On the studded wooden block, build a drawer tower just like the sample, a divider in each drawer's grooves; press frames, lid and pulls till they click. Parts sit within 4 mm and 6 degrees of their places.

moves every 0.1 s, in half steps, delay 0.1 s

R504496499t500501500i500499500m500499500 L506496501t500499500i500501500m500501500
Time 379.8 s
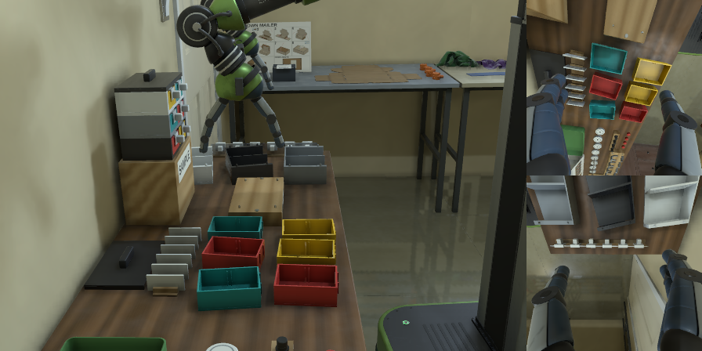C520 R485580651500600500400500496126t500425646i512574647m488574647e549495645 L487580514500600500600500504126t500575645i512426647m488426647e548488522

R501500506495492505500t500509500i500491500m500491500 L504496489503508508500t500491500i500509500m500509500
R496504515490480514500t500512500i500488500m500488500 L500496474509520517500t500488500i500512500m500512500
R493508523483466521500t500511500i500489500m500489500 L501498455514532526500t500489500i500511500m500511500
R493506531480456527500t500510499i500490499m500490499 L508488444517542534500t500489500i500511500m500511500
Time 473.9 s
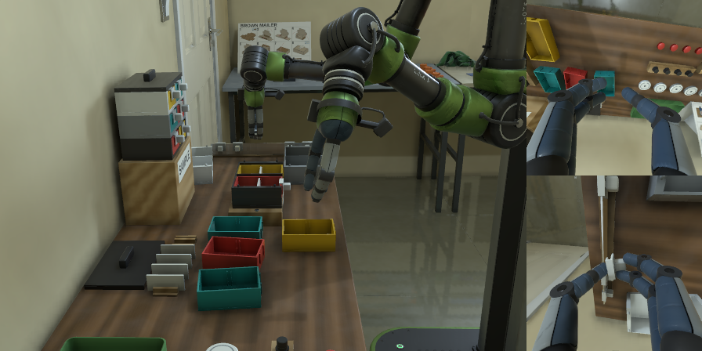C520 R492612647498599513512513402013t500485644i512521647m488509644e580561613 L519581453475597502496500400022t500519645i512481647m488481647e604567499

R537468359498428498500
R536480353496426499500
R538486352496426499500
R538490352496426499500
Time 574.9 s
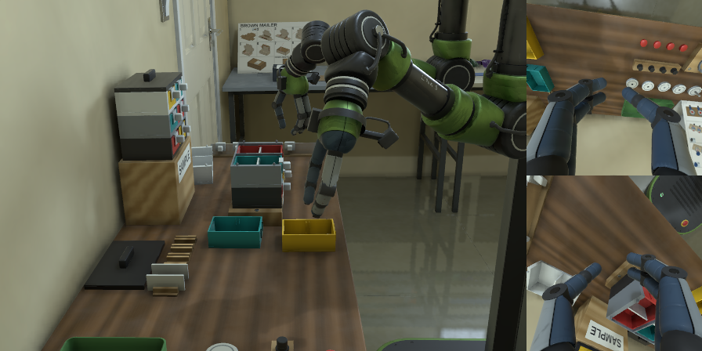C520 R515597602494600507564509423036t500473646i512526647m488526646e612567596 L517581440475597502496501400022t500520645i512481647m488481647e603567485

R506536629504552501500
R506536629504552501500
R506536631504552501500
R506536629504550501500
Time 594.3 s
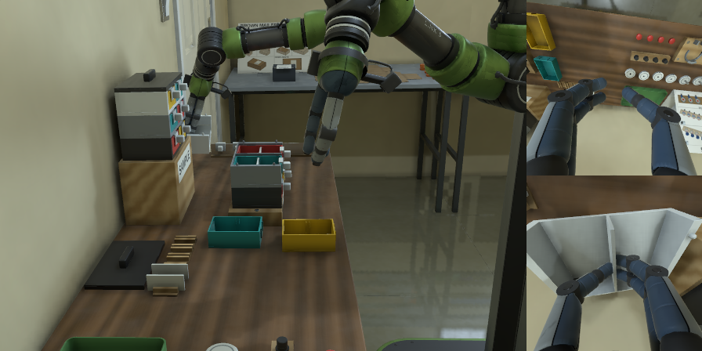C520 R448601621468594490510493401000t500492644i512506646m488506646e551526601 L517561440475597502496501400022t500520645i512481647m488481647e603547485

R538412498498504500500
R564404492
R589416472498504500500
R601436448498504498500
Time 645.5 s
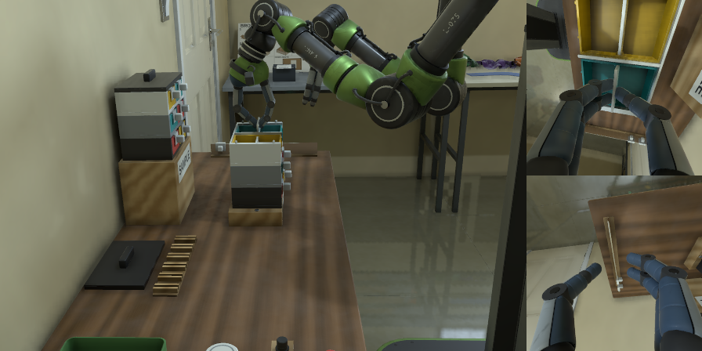C520 R532591652476597501492499400035t500473646i512525647m488525647e610577595 L495585570515599499401515506000t500508644i512493646m488493646e565562518

L502518498
L502526498
L502528498
L502526498
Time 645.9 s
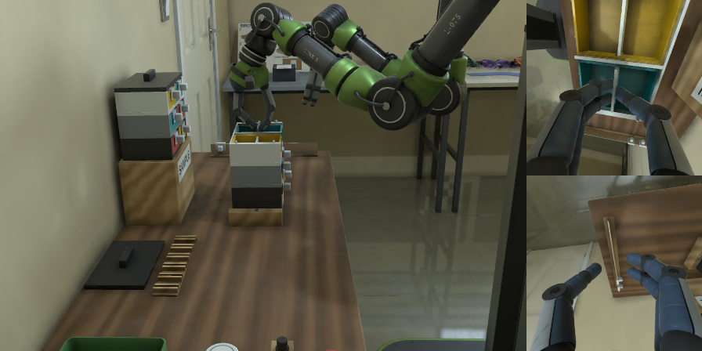C520 R532591652476597501491499400035t500473646i512525647m488525647e610577595 L495588570515599499401515506000t500508644i512493646m488493646e565563517

L502524498
L502516498t500474484i500525484
hold
hold
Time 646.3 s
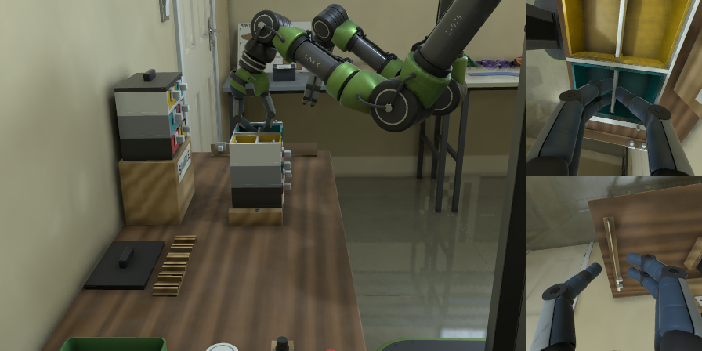C520 R532591652476597501491499400035t500473646i512525647m488525647e610577595 L495591570514599499401515506000t500508644i512493646m488493646e566563517

hold
R472510500502500498500 Lt500486493i500513493m500514493
R441522501505500493500 L502502498t500501500i500501500m500501500
R405534503506500489500 Lt500502500i500499500m500499500
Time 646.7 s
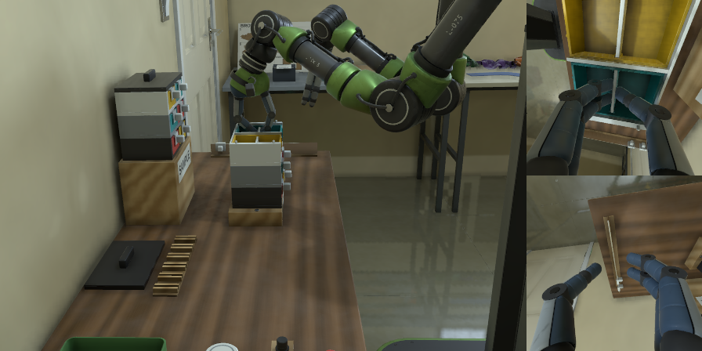C520 R530592652476597502491500400035t500473646i512525647m488525647e610577596 L495591570514599499401514506000t500508644i512493646m488493646e566563517

R381542504508500485500 Lt500502500i500498500m500497500
R367548504508498485500 L502500498t500503500i500497500m500497500
R361550503509498482500 L502490498t500508500i500492500m500491500
R361550503510498484500 L502464498t500513501i500487500m500487500
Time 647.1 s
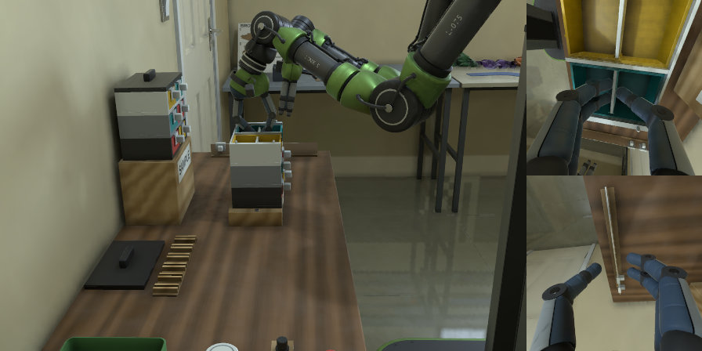C520 R512599653484599505492504400035t500473646i512525647m488525647e596576601 L495591570515599499401515506005t500512644i512490646m488490647e566564517

R361552503510500484500 L503436491500496500500t500510501m500489500
R365556505510500484500 L508422462502484502500
R375562503510500484500 L515426427505470503500
R401566501508498487500 L522450391507458503500t500501500
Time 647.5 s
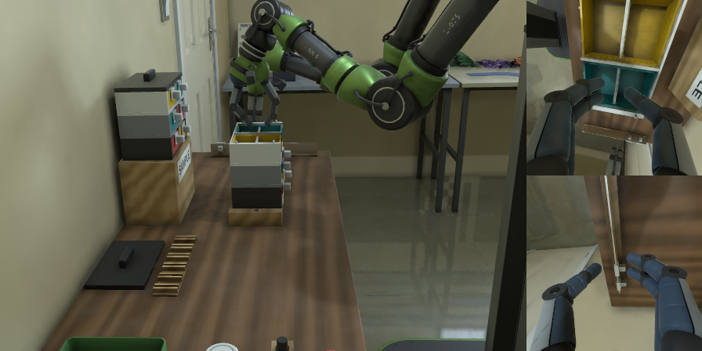C520 R490608654494599510493510401035t500473646i512525647m488525647e576570606 L495582567514599500401514502028t500523645i512478646m488478647e565563517

R429566499508498489500 L526476368507454503500
R462548500 L528496356507450505500
R484528500504500497500 L530506352505450505500
R496510499 L531510349505450505500
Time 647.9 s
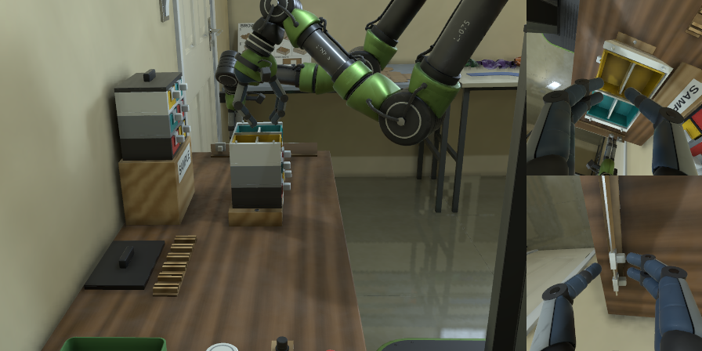C520 R478618655501599514494514401035t500473646i512525647m488525647e562563608 L499578547510599508403512478029t500523645i512477646m488477647e569567509

L531510349505450505500
L529512350505448505500
L529512350503448508500
L530512352501448508500
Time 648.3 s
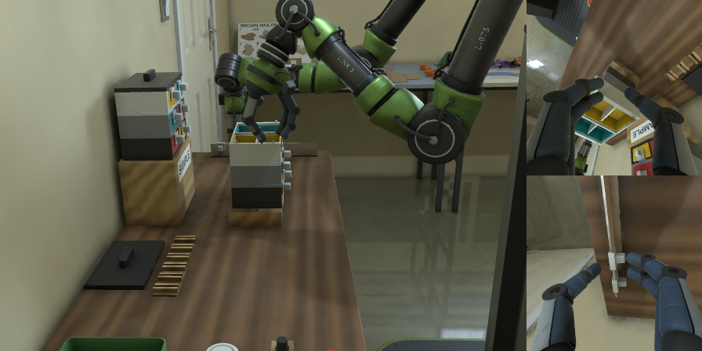C520 R478619655501599514494514401035t500473646i512525647m488525647e560562608 L503580524504599513413510452029t500523645i512477646m488477647e579573497

L530512352501450508500
L530510352501450508500
L530512352501450508500
L530512352499450508500
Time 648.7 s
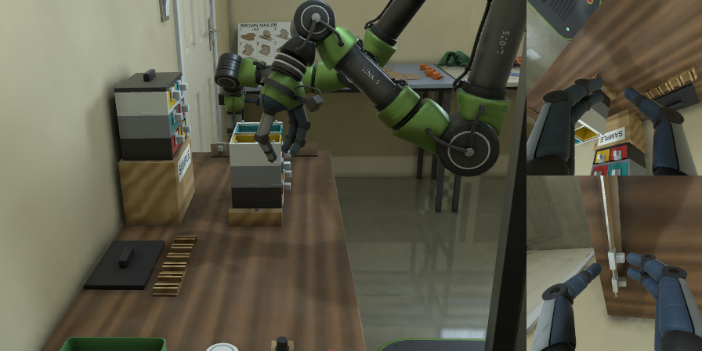C520 R478619655501599514494514401035t500473646i512525647m488525647e560562608 L507582501496599515429508430029t500523645i512477646m488477647e589576489

L530512352499448508500
L530512354499448508500
L530512354497448509500
L530512354497450509500
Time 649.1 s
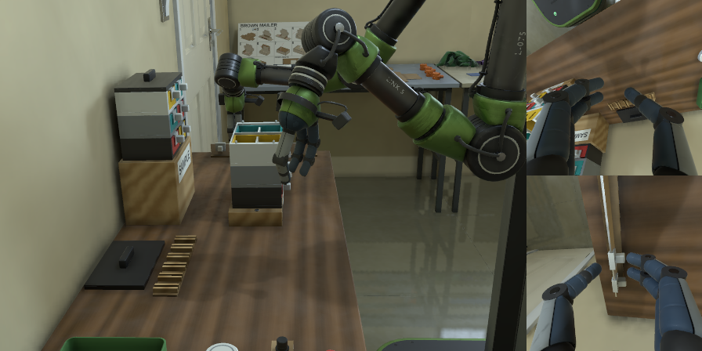C520 R478619655501599514494514401035t500473646i512525647m488525647e560562608 L511584477487598514451506413029t500523645i512477646m488477647e597577485

L530510354497450509500
L530512354495450509500
L529516360495450509500
L524526381495456507500
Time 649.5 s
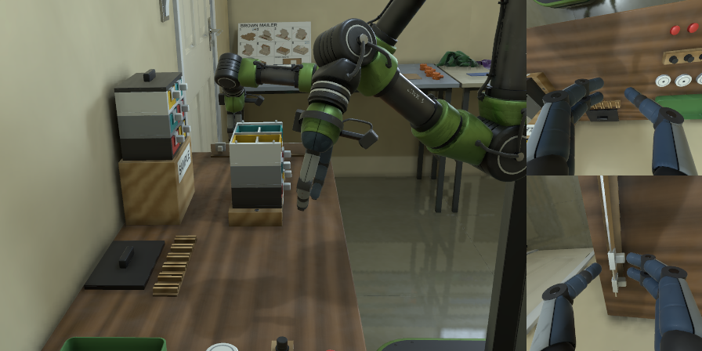C520 R478619655501599514494514401035t500473646i512525647m488525647e560562608 L515586452479597507479503402029t500523645i512477646m488477647e602577485

L518534408495464507500
L511530444497476505500
L506518471
L504508487498494500500
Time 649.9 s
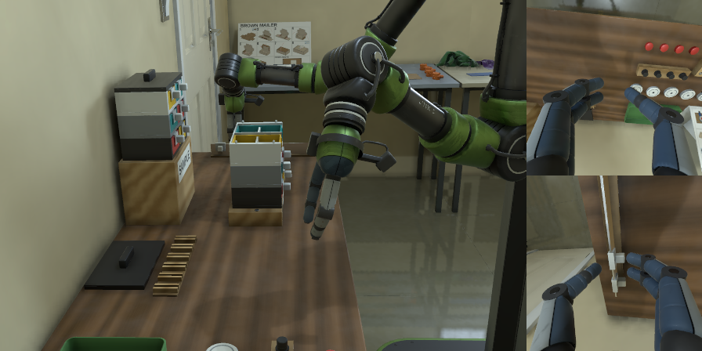C520 R478619654501599514494514401035t500473646i512525647m488525647e560562608 L517590440475597503494501400029t500523645i512477646m488477647e603577485

hold
hold
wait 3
L502500502
L503500504
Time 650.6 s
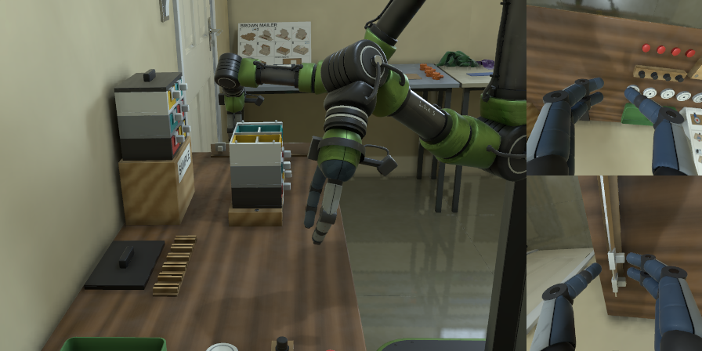C520 R478619655501599514494514401035t500473646i512525647m488525647e560562608 L518591439476597502496501400029t500523645i512477646m488477647e603577485

hold
hold
hold
hold
R502510500
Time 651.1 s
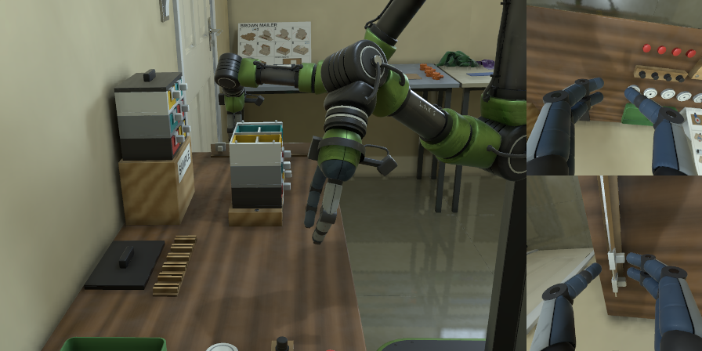C520 R478619655501599514494514401035t500473646i512525647m488525647e560562608 L518591440476597502496501400029t500523645i512477646m488477647e603577485

R502520500
R502530500
R502530500
R502522500
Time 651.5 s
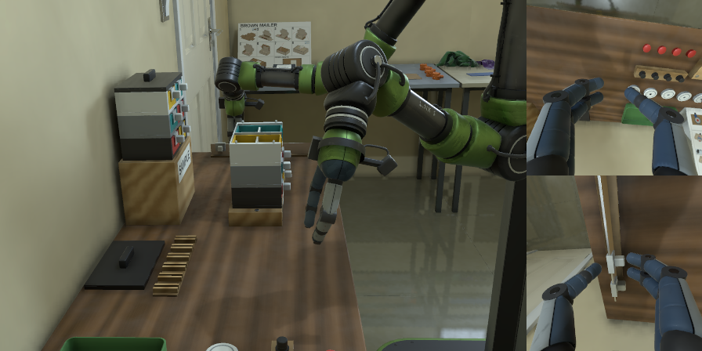C520 R478622655501599514494514401035t500473646i512525647m488525647e560562608 L518591440476597502496501400029t500523645i512477646m488477647e603577485

R502512500
hold
hold
hold
R502500500t500504500i500496500m500496500
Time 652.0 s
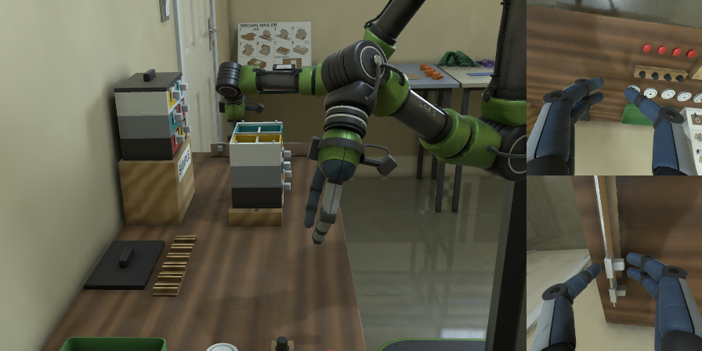C520 R478624655501599514494514401035t500473646i512525647m488525647e560562608 L518591440476597502496501400029t500523645i512477646m488477647e603577485

R500502500t500505500i500495500m500495500
Rt500505500i500495500m500495500
Rt500505500i500495500m500495500
Rt500505500i500495500m500495500
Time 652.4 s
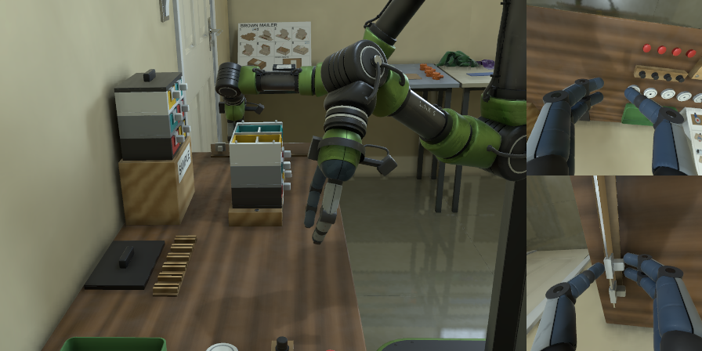C520 R478625655501599514494514401026t500478646i512521647m488521647e560561608 L518591440476597502496501400029t500523645i512477646m488477647e603577485

R502498500t500505500i500499500m500495500
Rt500500499m500495500
Rt500505498i500495498m500497499
Rt500510496i500490497m500493497
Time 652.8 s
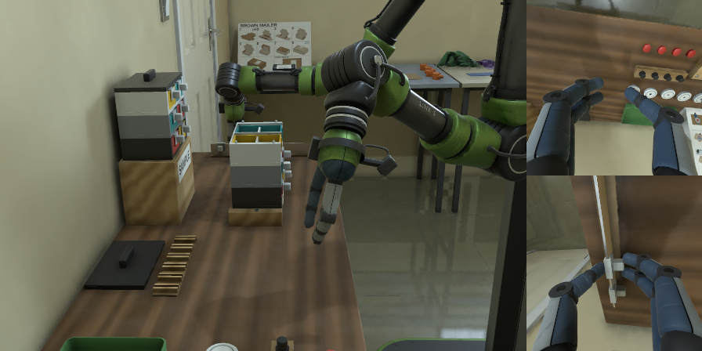C520 R478625654501599514494514401022t500480646i512520647m488518647e560561608 L518591440476597502496501400029t500523645i512477646m488477647e603577485

R502494500
R504466499500496500500
R505436493498490500500t500509497i500490497
R510406472498478500500m500497499
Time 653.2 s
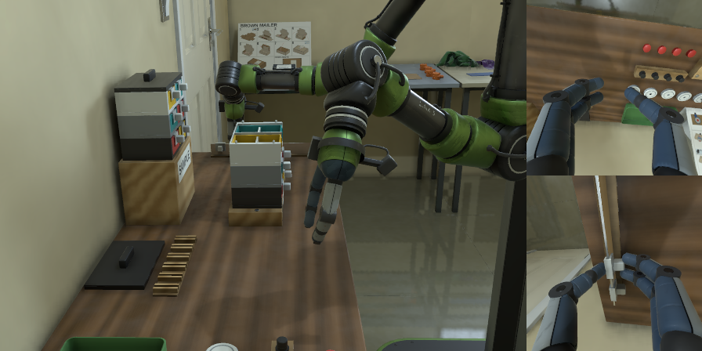C520 R478622654501599514495514401018t500482645i512519647m488515646e560562608 L518591440476597502496501400029t500523645i512477646m488477647e603577485

R518394447498464500500i500488496
R528394417498454500500t500510496i500487495m500497499
R535404397498450498500t500511496i500486495m500496499
R538416383498448498500i500485495
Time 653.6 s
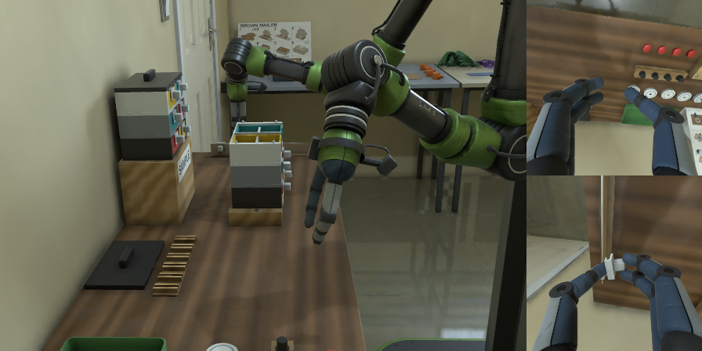C520 R480607646498599513514513402016t500483644i512520647m488514645e566566605 L518591440476597502496501400029t500523645i512477646m488477647e603577485

R540424376498446498500t500511496
R541430372498446498500
R541432370498446498500
R543432370498448498500
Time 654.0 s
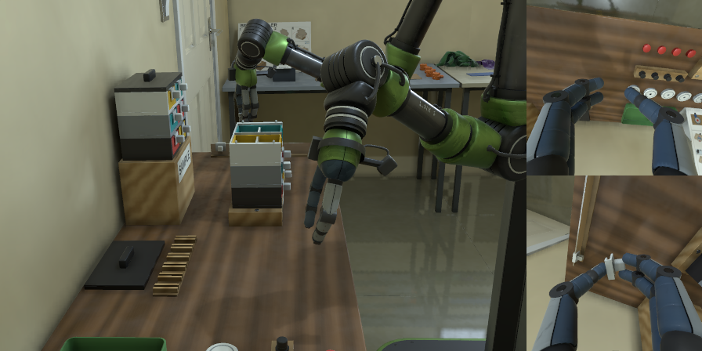C520 R486594626495599511541512410016t500484644i512520647m488513645e576571599 L518591440476597502496501400029t500523645i512477646m488477647e603577485

R542434368498448498500
R540434368498446498500
R540436368495446497500
R540436368495446497500
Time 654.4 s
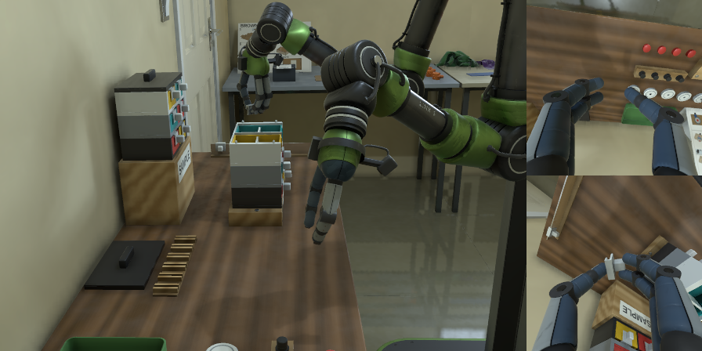C520 R492584606492599509565512425015t500484644i512520647m488513645e582573594 L518591440476597502496501400029t500523645i512477646m488477647e603577485

R542440366497446496500
R544448364497446496500
R543460362497448496500
R545476359497448496500
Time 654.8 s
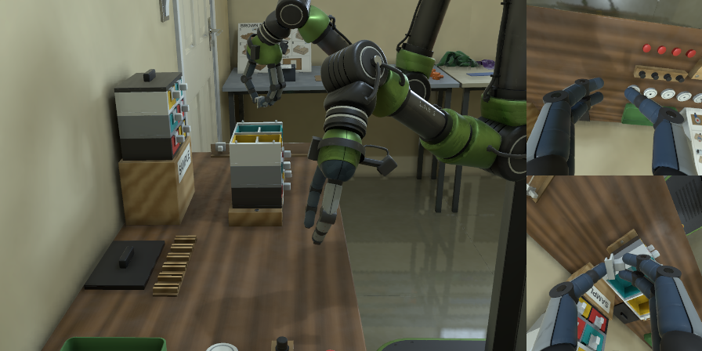C520 R498575585492599506584510447015t500484644i512520647m488513645e584573590 L518591440476597502496501400029t500523645i512477646m488477647e603577485

R545492357497448496500
R543514360497448496500
R542532368497448496500
R535550389498454498500i500484494m500498499
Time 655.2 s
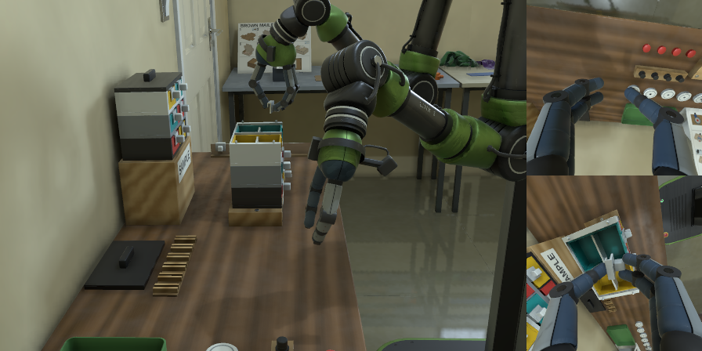C520 R505574562492600503596508473015t500484644i512520647m488513645e587573585 L518591440476597502496501400029t500523645i512477646m488477647e603577485

R528556417498460498500
R517544451498474498500
R508526476
R505510491498494500500
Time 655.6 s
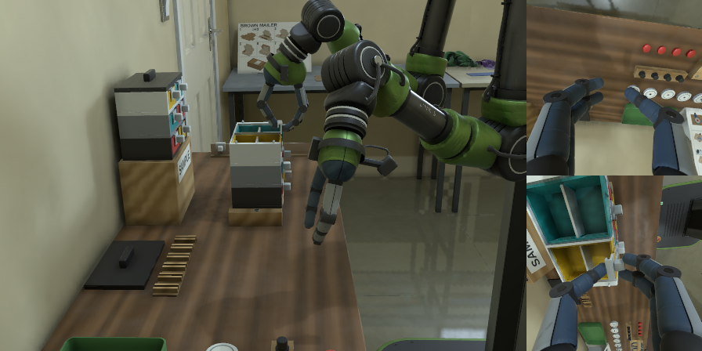C520 R509582549493600501599507492016t500484644i512520647m488513645e592574584 L518591440476597502496501400029t500523645i512477646m488477647e603577485

hold
hold
hold
R502500502494502499500
R502502502488506498500
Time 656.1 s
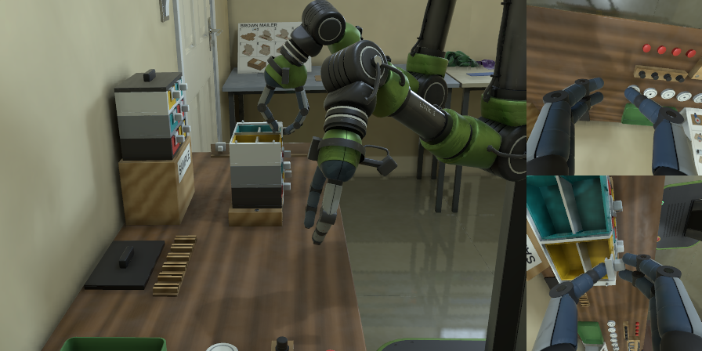C520 R509583549493600501600507494016t500484644i512520647m488513645e592575585 L518591440476597502496501400029t500523645i512477646m488477647e603577485

R503504504483508497500
R503504504483508497500
R503508504488506498500
R500512502
